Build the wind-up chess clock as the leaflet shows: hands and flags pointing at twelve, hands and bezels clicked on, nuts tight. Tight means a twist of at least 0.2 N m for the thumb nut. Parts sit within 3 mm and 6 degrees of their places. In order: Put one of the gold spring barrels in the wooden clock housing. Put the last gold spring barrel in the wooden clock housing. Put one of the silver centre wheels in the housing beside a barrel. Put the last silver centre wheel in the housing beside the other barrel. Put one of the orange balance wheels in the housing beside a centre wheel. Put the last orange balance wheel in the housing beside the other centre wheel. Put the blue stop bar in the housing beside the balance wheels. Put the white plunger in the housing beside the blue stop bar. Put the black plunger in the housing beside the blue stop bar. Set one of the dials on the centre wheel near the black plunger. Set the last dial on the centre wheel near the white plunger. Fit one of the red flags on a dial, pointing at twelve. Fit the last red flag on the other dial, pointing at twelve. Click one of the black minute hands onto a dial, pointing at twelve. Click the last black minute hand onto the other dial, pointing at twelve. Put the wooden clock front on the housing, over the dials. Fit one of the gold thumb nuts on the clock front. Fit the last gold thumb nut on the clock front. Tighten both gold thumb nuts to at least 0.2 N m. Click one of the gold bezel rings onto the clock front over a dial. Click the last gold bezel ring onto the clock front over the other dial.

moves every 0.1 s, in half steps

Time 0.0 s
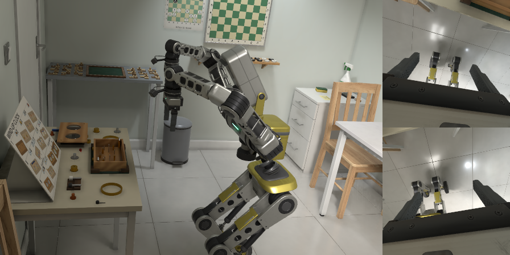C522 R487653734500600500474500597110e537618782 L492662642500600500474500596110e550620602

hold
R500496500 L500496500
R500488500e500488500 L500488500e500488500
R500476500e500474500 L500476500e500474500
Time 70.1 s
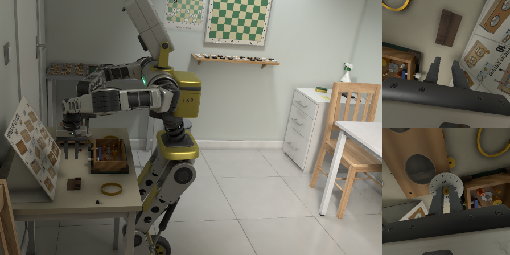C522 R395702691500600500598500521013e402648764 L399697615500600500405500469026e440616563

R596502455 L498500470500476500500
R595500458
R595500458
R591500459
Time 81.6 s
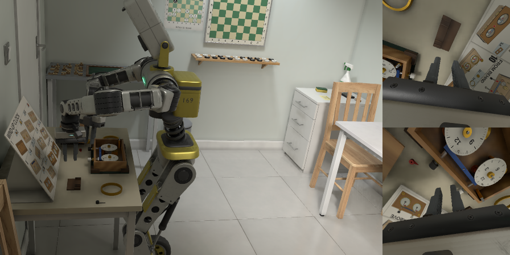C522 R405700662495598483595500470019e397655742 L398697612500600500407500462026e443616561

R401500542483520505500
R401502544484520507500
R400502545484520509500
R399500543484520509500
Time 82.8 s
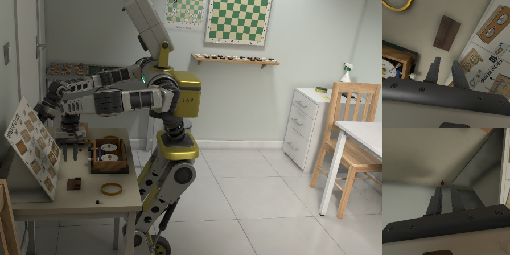C522 R336702680461582459572500431019e403654761 L398697612500600500407500462026e443616562

R436510474491512510500
R463510481494508507500
hold
R498500496500502500500
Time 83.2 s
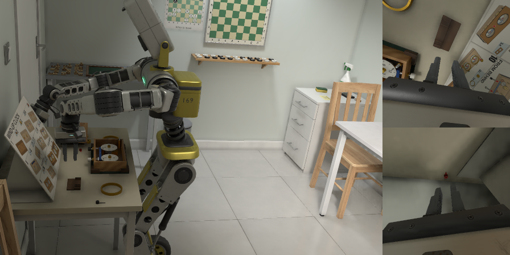C522 R329703677456580458569500428019e401656755 L398697612500600500407500462026e443616562

hold
hold
R491520489
R480538480
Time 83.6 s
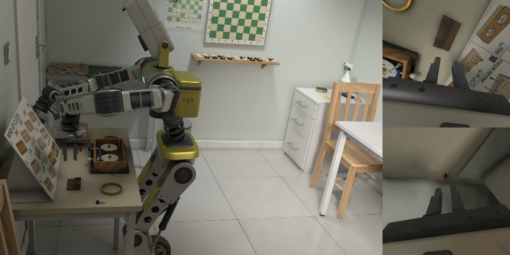C522 R328706676456580458569500427019e401657753 L399697612500600500407500462026e443616562

R476548476
R476544476
R480536480
R485528485
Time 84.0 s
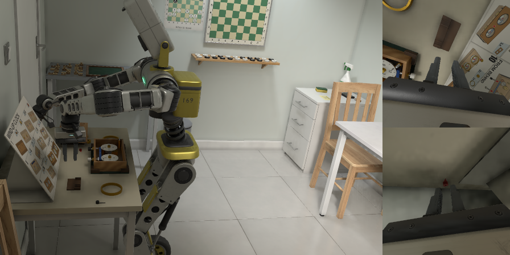C522 R323714671456580458569500428019e399660744 L398697612500600500407500462026e443616562

R485524487
R488522488
R493512494
hold
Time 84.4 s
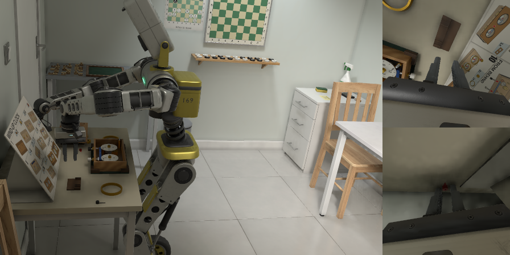C522 R321718669456580458569500428019e399661739 L398697612500600500407500462026e443616562

hold
R500500500
R500500500500500500481
hold
R500500500
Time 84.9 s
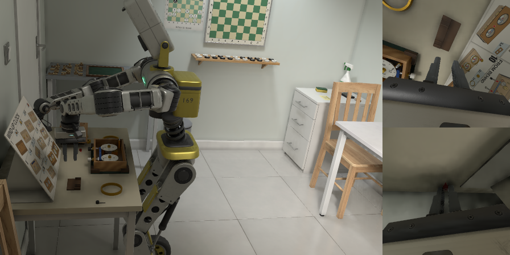C522 R321718670456580458569500427011e399661739 L398697612500600500407500462026e443616562

hold
R501498502
R507484506
R515468515
R524452524
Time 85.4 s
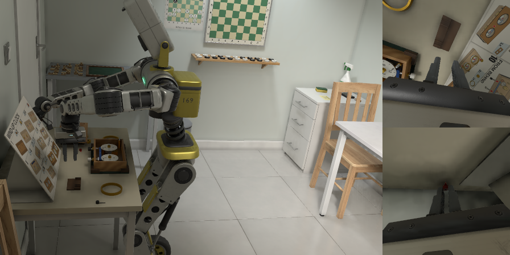C522 R323715671456580459569500427010e399660743 L398697612500600500407500462026e443616562

R531446530
R530448528
R525458522
R514476511
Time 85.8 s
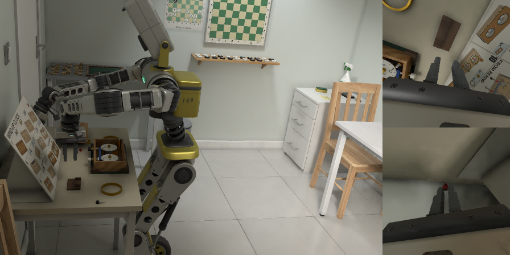C522 R329704677456580459569500427010e401657754 L399697612500600500407500462026e443616562

R504492505500500500500
hold
hold
R523494498500490500500
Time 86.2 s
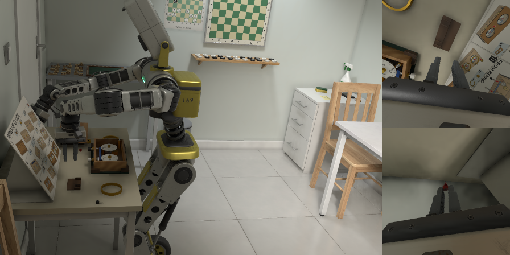C522 R330703677456580458569500428010e401656755 L398697612500600500407500462026e443616562

R551490497500478500500
R580490497500468500500e519490546
R599494495500460500500
R609496495499456498500
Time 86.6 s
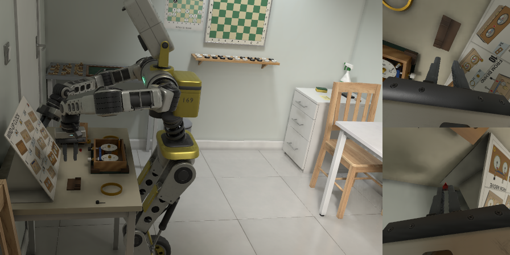C522 R348701677467579449585501447010e405655763 L398697612500600500407500462026e443616562

R614500495499456498500
R614498495499456498500
R614498495500456500500
R614496495500456500500
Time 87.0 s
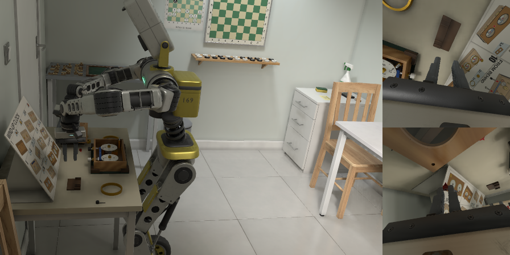C522 R372700676485579441597501476010e411654772 L398697612500600500407500462026e443616562

R613496493499456498500
R614498491501456497500
R614498491502456499500
R614496491500456500500e502496505
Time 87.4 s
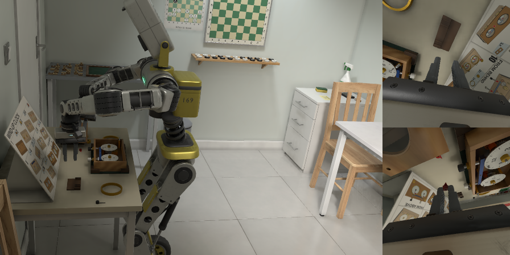C522 R396699674504580440600501508010e414653776 L398697612500600500407500462026e443616562

R611496490499456498500
R609502489499456498500
R600510488500458500500
R565526493500470500500
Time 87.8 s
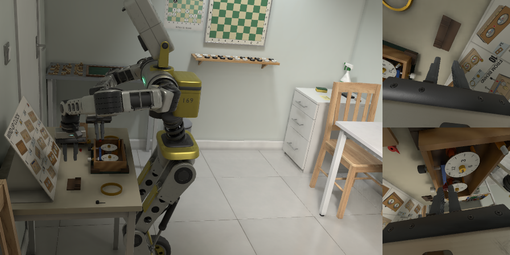C522 R418701672523579444592501538010e413655775 L399697612500600500407500462026e443616561

R528536499500482500500
R507528501
R502512499500498500500
hold
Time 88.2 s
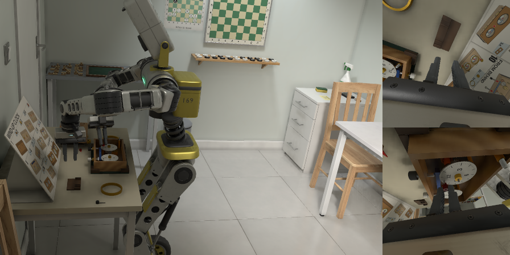C522 R420705672526579445590501543010e414657774 L398697612500600500407500462026e443616561

R498498501
R498498501
hold
hold
R500506500500498500500
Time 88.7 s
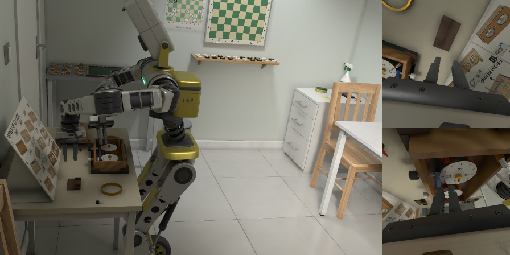C522 R420705672526579445590501543010e414657774 L398697612500600500407500462026e443616561

R500512500
R500518500500498500500
R498520501
R500514500
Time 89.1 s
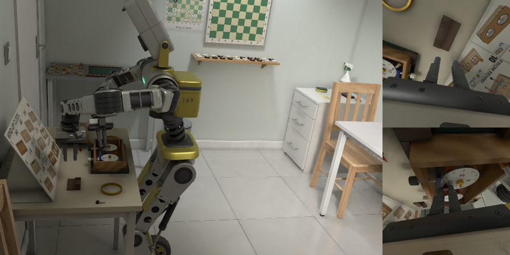C522 R419708672526579445590501544010e414659773 L398697612500600500407500462026e443616561

hold
hold
R500502500500500500510 L496502515500482500500
R500502500500500500507 L490502533500462500500
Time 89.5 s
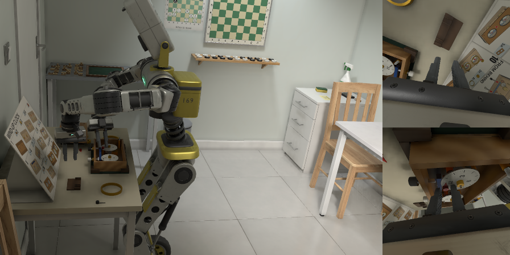C522 R419709672526579445590501544020e414659773 L398698614500600500411500454026e442616562

L486504548500444500500
L485506555500434500500
L483506560500428500500
R500496500 L481506561500428500500e459500545
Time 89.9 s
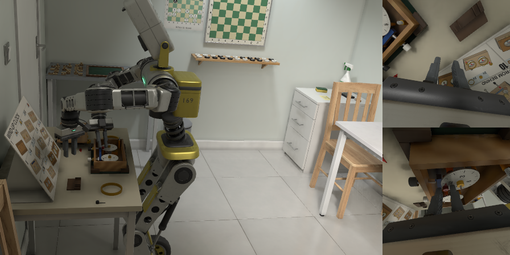C522 R420709672526579445590501544017e414659773 L394699626500600500443500418026e434617570

R500476500502504499500 L484506562500428500500e457500552
R496456502504512500510 L484506562500426500500e464502547
R484452507512536503500 L483506560500426500500e464508551
R469460518522558505500 L483506560500426500500e466508552
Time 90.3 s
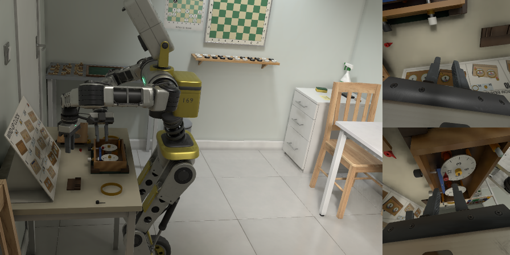C522 R417701673515583447596500527027e413656774 L391700639500600500493500400026e425618580

R458476529527568506500 L481504561501426502500e469506553
R453488536527570501500 L483506560501428502500e472508554
R453494543525572498500 L483506560500428500500e474508555
R458496547526572495500 L484506562500426500500e477510556
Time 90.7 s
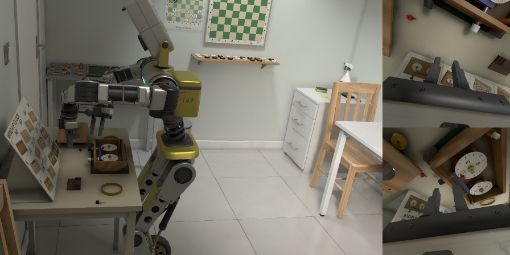C522 R408698681491592463597500476027e412654774 L387701652500600500545499411026e419619592

R464494551526572490500 L481506561500426500500e480508557
R469494553525572487500 L483506560500426500500
R477494556522572486500 L483506560501428502500
R484492557521570482500 L484506562501428502500
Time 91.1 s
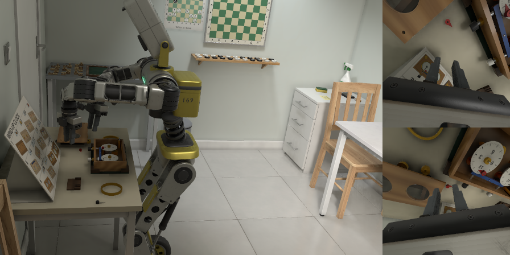C522 R402697693487598486571500430027e410653772 L383703665500600500585500447026e415621604

R491492559519570478500 L483504560500428500500
R496492554514568478500 L484504557500430500500
R500494544510554483500 L485504546501444502500
R501496532507538486500 L490504533501460502500
